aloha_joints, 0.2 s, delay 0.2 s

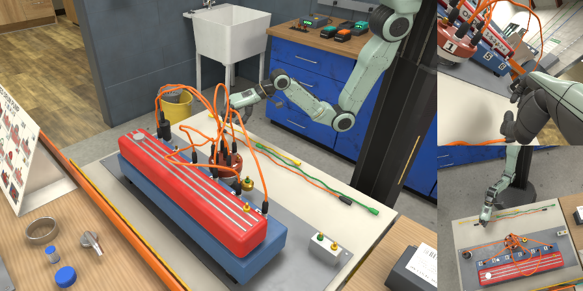R joints 11 9 122 3 -74 -12, 648 -82 900, 32 -14 -94, 95 2 32, 11, tips 23 35 128, 23 77 130, 8 52 89, -14 48 79. Torso joints 569. Base. Camera 982 1008 1618, -20 -78 -59, -97 25 -1
[0.184, 0.149, 2.124, 0.052, -1.289, -0.216, 0.09, 0.023, 0.035, 0.128, 0.023, 0.077, 0.130, 0.008, 0.052, 0.089, -0.014, 0.048, 0.079, 0.569, 0.000, 0.000, 0.000]

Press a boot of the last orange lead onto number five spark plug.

[0.290, 0.235, 1.981, 0.125, -1.342, -0.801, 0.09, 0.023, 0.035, 0.128, 0.023, 0.078, 0.130, 0.008, 0.052, 0.090, -0.014, 0.049, 0.079, 0.569, 0.000, 0.000, 0.000]
